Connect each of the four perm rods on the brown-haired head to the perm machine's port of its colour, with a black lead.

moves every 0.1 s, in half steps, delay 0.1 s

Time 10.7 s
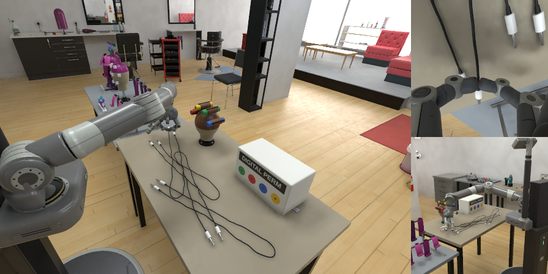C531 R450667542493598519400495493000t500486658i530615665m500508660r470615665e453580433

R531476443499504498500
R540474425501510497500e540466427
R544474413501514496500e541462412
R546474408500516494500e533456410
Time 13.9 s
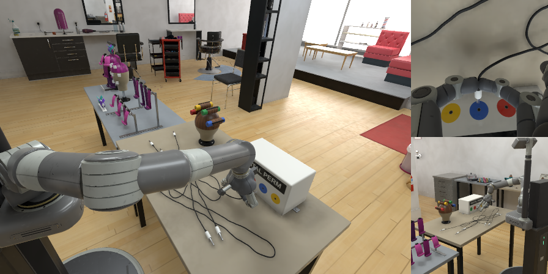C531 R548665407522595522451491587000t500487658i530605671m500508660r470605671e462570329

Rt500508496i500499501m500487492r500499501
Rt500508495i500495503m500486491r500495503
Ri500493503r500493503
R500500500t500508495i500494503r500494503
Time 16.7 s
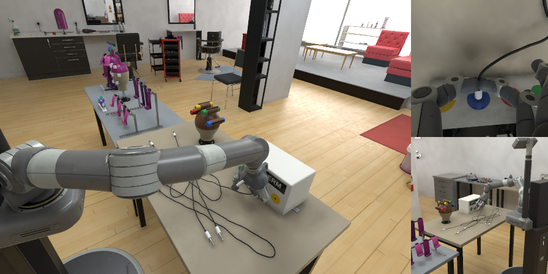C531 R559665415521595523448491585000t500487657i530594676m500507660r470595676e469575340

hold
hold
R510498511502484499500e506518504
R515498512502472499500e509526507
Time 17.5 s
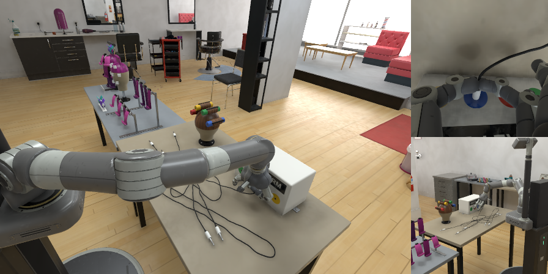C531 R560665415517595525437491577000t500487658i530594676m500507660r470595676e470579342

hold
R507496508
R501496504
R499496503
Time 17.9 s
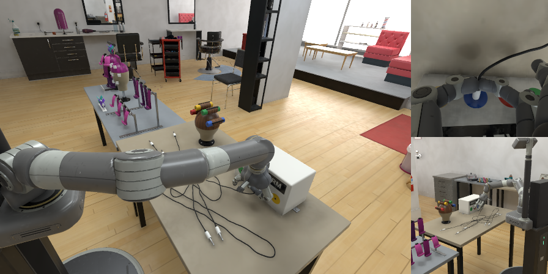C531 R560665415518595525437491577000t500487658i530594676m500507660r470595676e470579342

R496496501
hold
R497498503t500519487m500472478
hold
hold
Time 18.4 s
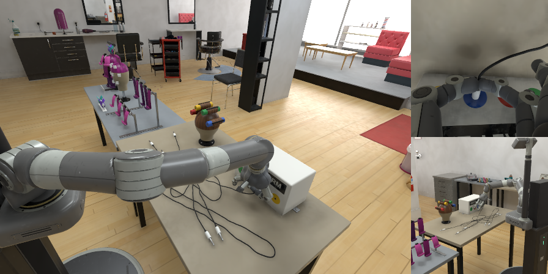C531 R560665415518595525437491577000t500487658i530594676m500507660r470595676e470578341

R499498503t500517489i500503499m500475481r500503499
Rt500507494i500515493m500489490r500514492
R501498502t500495500i500519490m500506498r500523486
Rt500491501i500521487m500513500r500519488
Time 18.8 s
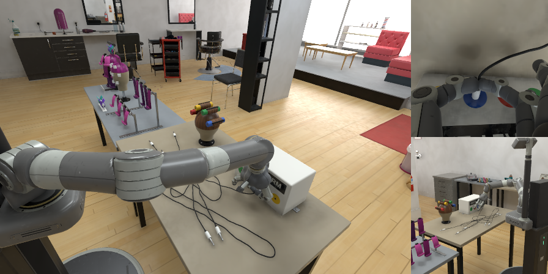C531 R560665415518595525437491577000t500487658i530596675m500507660r470597676e470578341

R502498499t500490501i500516489m500514500r500516489
Rt500493500i500512490r500510492
Rt500497499m500503500r500507494
Ri500504496
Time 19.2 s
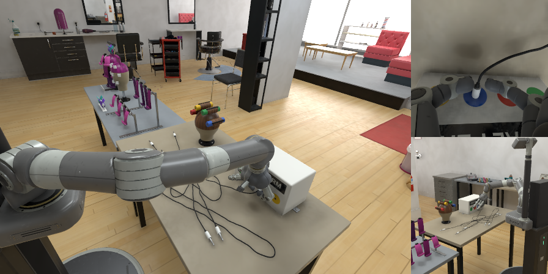C531 R560664416518595526437491577018t500478659i530621660m500520660r470622659e470578342

Ri500503497r500503497
R498496501i500503497
R487480498
R472460497i500503497
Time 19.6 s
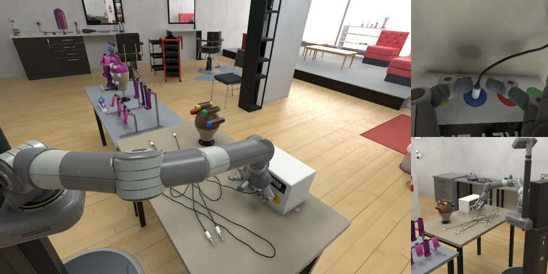C531 R560664416518595525437491577019t500478657i530619662m500520659r470622659e470578341

R447448506499494498500i500503497e474456469
R429450520499488496500i500506494e470450468
R421460540495484493500r500504496e474452479
R418468558495482491500
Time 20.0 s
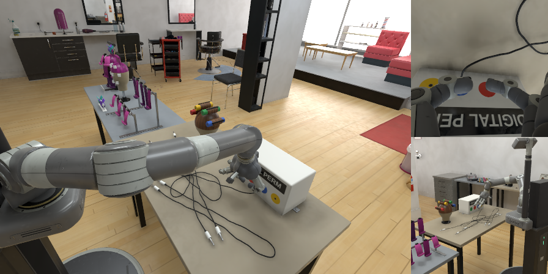C531 R548653418519595526432494573019t500478657i530618663m500520659r470622659e464569335

R420476568496482489500
R423480571495480487500
R424486573495480487500e490466520
R427490576495478485500e495470527
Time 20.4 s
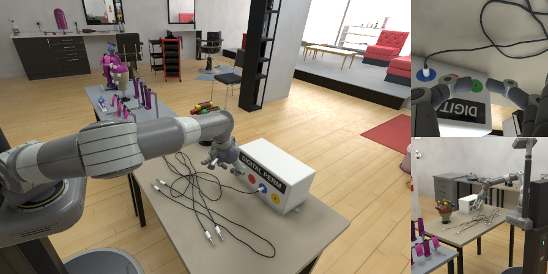C531 R530648433525594525422504563019t500478657i530619662m500520659r470622659e460558336

R428492580494478483500e496468537
R428494580492478484500e499468547
R428498580492476488500e502474554
R430502579492474490500e504478560
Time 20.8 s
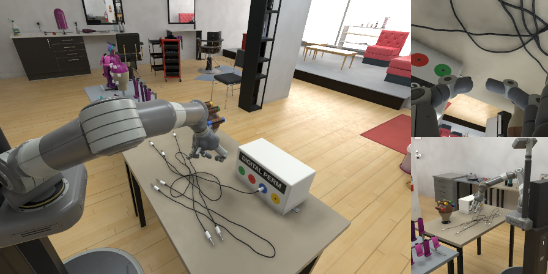C531 R514647450532591525414517548019t500478657i530619662m500520659r470622659e459551345

R433504580490476491500e507486563
R431504581490476495500
R431504581489474499500
R432504579491472503500
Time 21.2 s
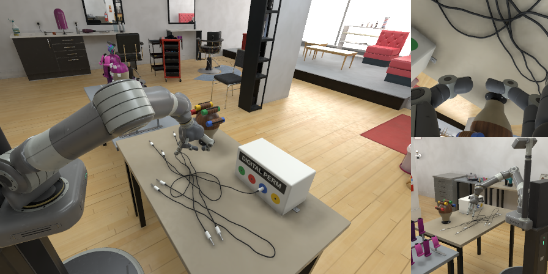C531 R499648468532592524408525530019t500478657i530619662m500520659r470622659e461547359

R433504580490472508500e513514568
R433504580489474510500e514524571
R435504582490474514500e513528574
R436504584491472516500e512532576
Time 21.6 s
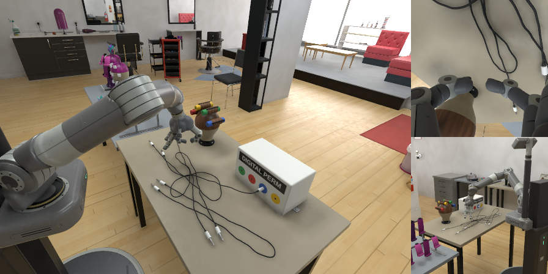C531 R483649486522595522402521508019t500478657i530619662m500520659r470622659e463549375

R441504586493472517500e510538579
R444506589494474519500e505542583
R449508592496474518500e500546587
R456510593497476516500e493548591
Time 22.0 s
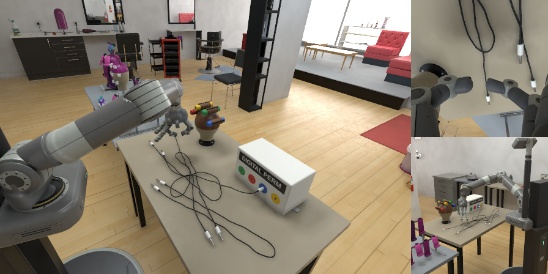C531 R470650505504598519401507486019t500478657i530619662m500520659r470622659e464557393

R463512595498478513500e485550596
R469512600499478511500e476552597
R478512596501480508500e468552598
R486514589500484506500e460548592
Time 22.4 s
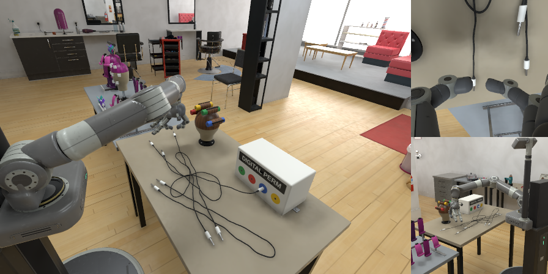C531 R462653526491598516405497469019t500478657i530619662m500520659r470622659e461569415

R493514572e461540577
R497510554502498499500
R499504528
hold
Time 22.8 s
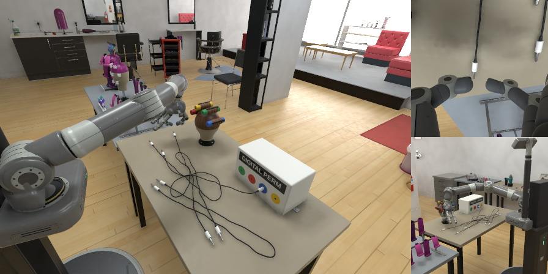C531 R460655541488598515407494464019t500478657i530619662m500520659r470622659e452578432

hold
hold
hold
R503520501
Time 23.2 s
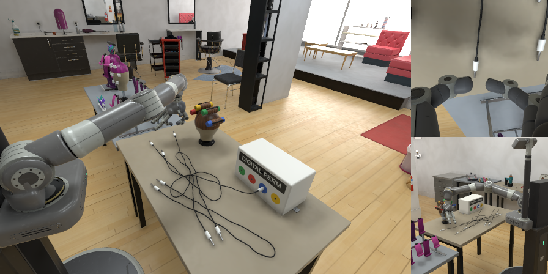C531 R460655541488598516407495464019t500478657i530619662m500520659r470622659e452578433

R503542501
R503560501
R502564499
R500558500
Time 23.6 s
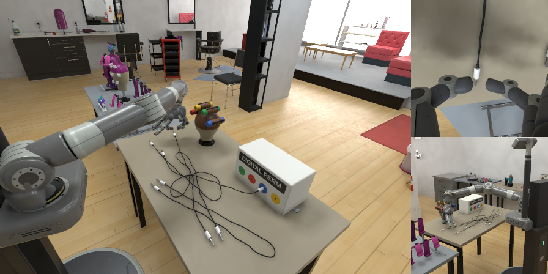C531 R460665541488598516407495464019t500478657i530619662m500520659r470622659e452582434

R500548500
R499536498
R502528499e504520499
R502520499e504518499
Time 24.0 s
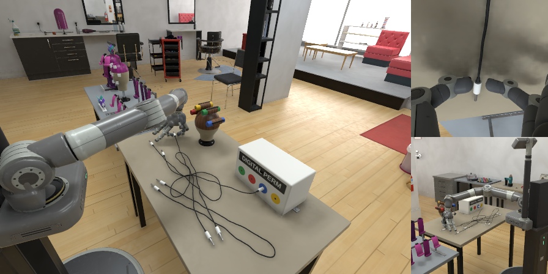C531 R460675541488598516407495464019t500478657i530619662m500520659r470622659e453587434

R500516500
R500512500
R499510498
hold
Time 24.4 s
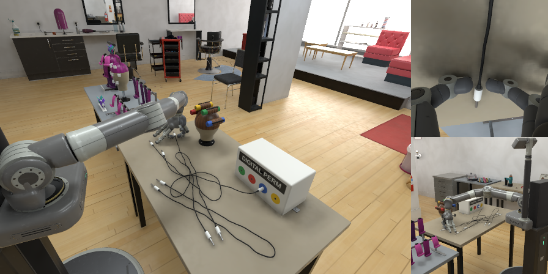C531 R461678541488598516407495464019t500478657i530619662m500520659r470622659e453590435

Rt500500501
Ri500507494
Rt500500502i500507493
Rt500503502i500506495m500497501r500503498
Rt500504501i500502498m500496500
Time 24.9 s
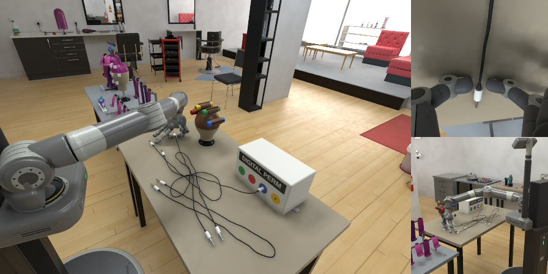C531 R461678541489598516407495464018t500478657i530623659m500520659r470622659e453590434

Rm500495500
Rt500503501m500495500
Rt500503500m500495500
Rm500495500
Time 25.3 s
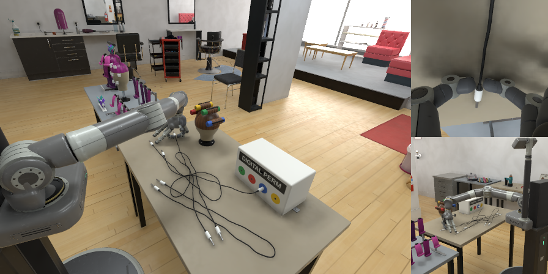C531 R461678541489598516407495464010t500482657i530622660m500515660r470624657e453590434

Rt500503500m500495500
Rt500503501m500495500
Rt500503501m500495500
Rt500499501m500495500
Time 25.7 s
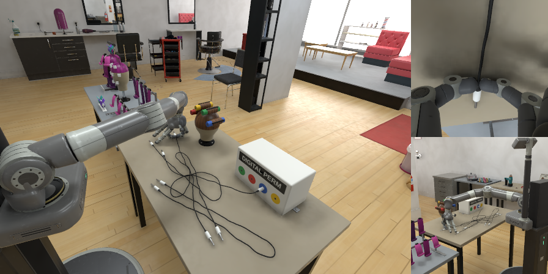C531 R461678541489598516407495464001t500485657i530622660m500509660r470625657e453590434

R498504501t500502499i500502498m500495497r500498502
R498498501t500503499i500500499m500495497r500496504
R500488500m500495497r500495505
R500470500i500500499
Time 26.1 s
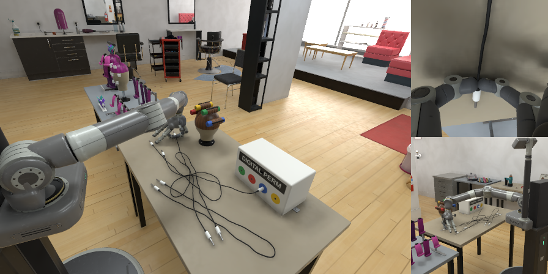C531 R460678541488598516407495464000t500485657i530620661m500508660r470623658e453590434

R500458500i500502498r500499501
R500452500i500503498r500499500
R500454500i500503497r500499501
R500470500i500503498
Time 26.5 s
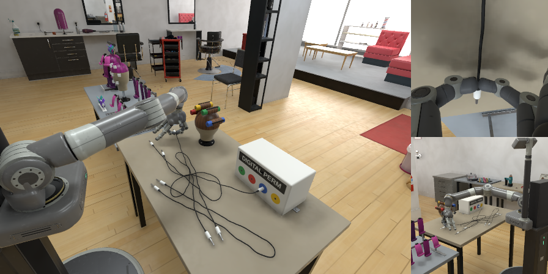C531 R460670541488598516407495464000t500486658i530616664m500508660r470620661e453585434

Rr500496503
R500500500i500496502r500499501
Ri500497502
R499496496i500497502r500499500
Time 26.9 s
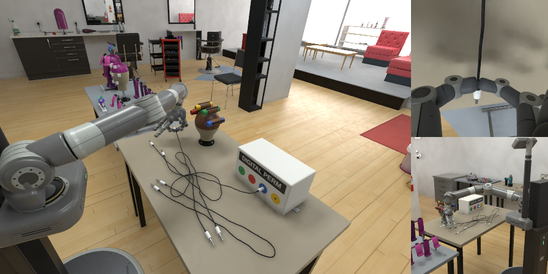C531 R460667541488598516407495464000t500486658i530618663m500508660r470617664e452583434

R497486480i500498501r500499500
R496472459500504500500e529470450
R497458437501518497500r500497502e538450427
R499454429504534492500e536434414
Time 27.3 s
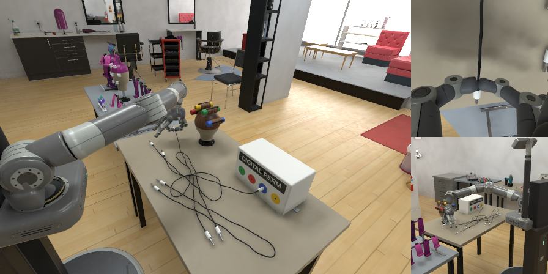C531 R460664537489598516406495465000t500486658i530613665m500508660r470617663e456580428

R500454428505544490500r500497502e527432412
R506458432509548490500i500501500e516432418
R512464437512550492500i500502499r500501499e507436423
R515466440511552494500i500502499r500502499e500442432
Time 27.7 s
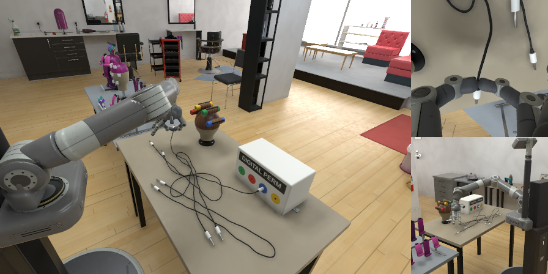C531 R461654521502597523400503495000t500486658i530614665m500508660r470613666e462564409

R520466442509552497500r500503499e496450440
R525466445510552499500i500502499r500502499
R530466445510552503500
R532464447507550508500i500501499r500501499
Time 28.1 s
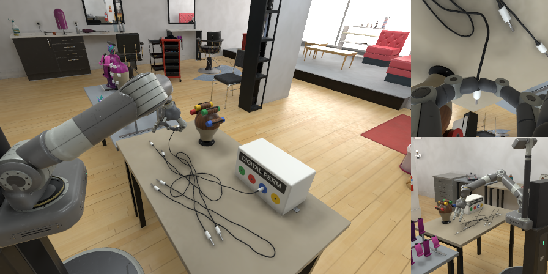C531 R466646509516595528406505535000t500486658i530616664m500508660r470617664e461553395

R539466446504550511500r500501499e496478451
R546466448505552513500e497484454
R560470458504550511500e498490465
R571476473505544509500
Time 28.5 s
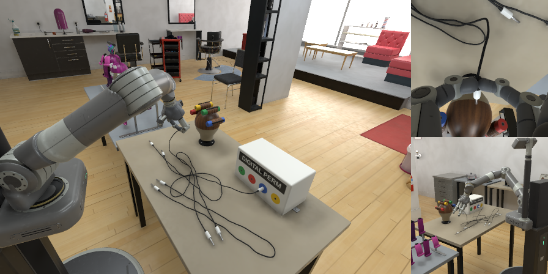C531 R474639497520595526427496568000t500486658i530617663m500508660r470617663e460547384

R566490496504528505500
R552500510501512502500
R529504511
hold
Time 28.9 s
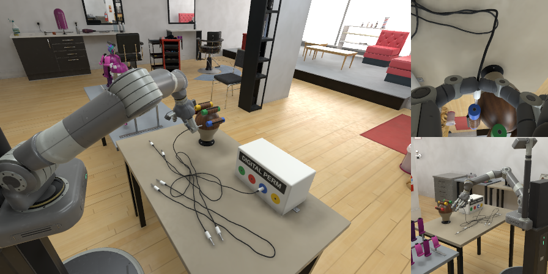C531 R488636495521595524445491583000t500486658i530617663m500508660r470617663e461548383

Rr500499500
Ri500498501r500498501
Ri500498502r500498502
R508498504i500498502r500498502
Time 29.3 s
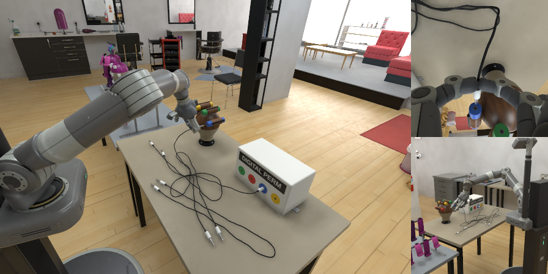C531 R489636495521595524444491583000t500486658i530616663m500508660r470616664e461548383

R515496506
R515498507500502500500i500498501
R511500507
R509498507
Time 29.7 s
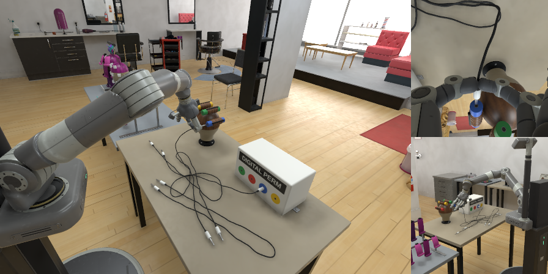C531 R491636496521595524445492583000t500486658i530615665m500508660r470614665e461549385

R508500506
R510500505
R510500505
R509500507
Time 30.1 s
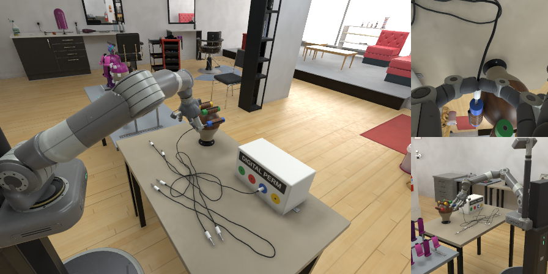C531 R494636498521595524445492583000t500486658i530614666m500508660r470614665e462550386

R509500507
R508500504
hold
hold
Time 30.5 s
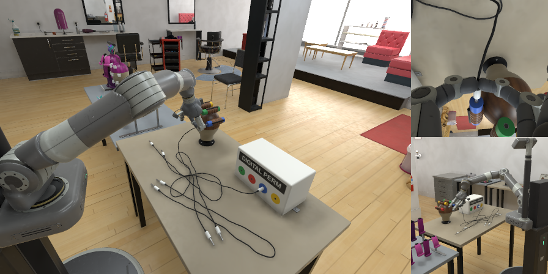C531 R496636499521595524445492583000t500486658i530614665m500508660r470614665e462551388

hold
R503498503
R506498504
R508498506
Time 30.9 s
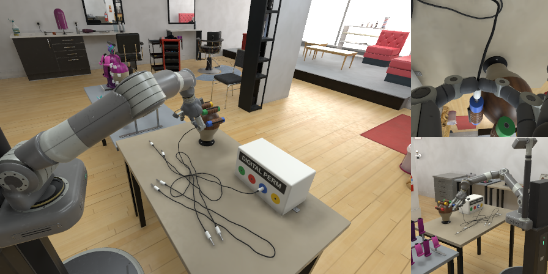C531 R496635499521595524445492583000t500486658i530614665m500508660r470614665e462551388

R511498507t500504498i500499501m500494496r500499501e507512502
R513498506m500493496r500498501e507512502
R513500506m500492496e502506506
R509500507t500505497i500499501m500492495
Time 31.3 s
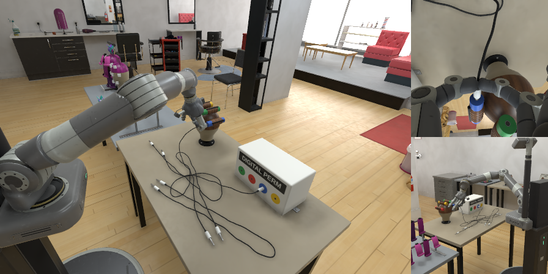C531 R497635500521595523445492583000t500486658i530613666m500508660r470613667e463552389

R511498509m500491495
R516498509t500506497m500490495
R516498509m500490494
R513498508t500507496i500499500m500489494
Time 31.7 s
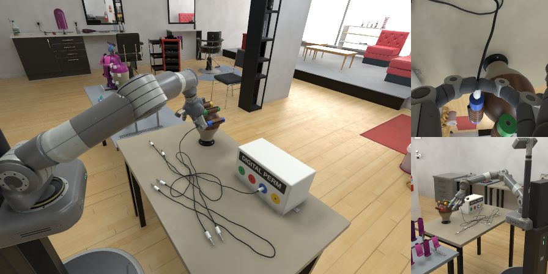C531 R498635501521595523445492583000t500485658i530612667m500507660r470612667e463553390

Rt500508496i500499501m500488493r500499501
hold
Rt500509495i500498501m500487492r500498501
R508500506502498499500i500499500m500486492r500498501
R511500507502492499500
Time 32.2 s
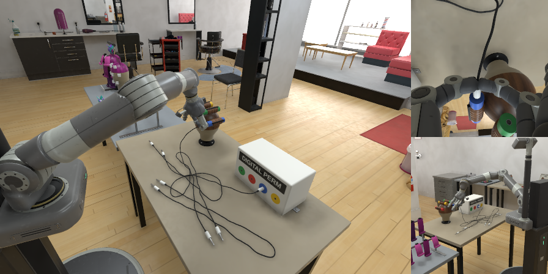C531 R499635501521595523445492583000t500486658i530611668m500507660r470611667e463553390

R514498510500486500500t500510494i500498501m500485490r500498501
R517498511500488500500
R517498511t500511493i500497502m500484489r500498502
hold
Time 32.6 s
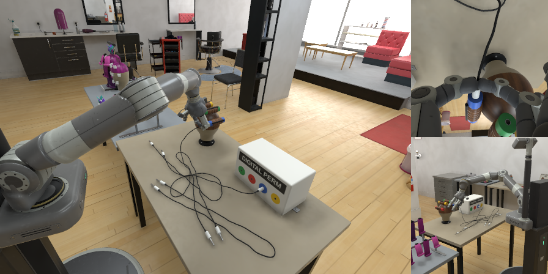C531 R500635502519595525440491580000t500485658i530610668m500507660r470609668e464555390

Rt500512493i500497502m500482489r500497502
hold
Rt500513492i500497502m500481487
Rt500514492m500480487r500498501
R508498506
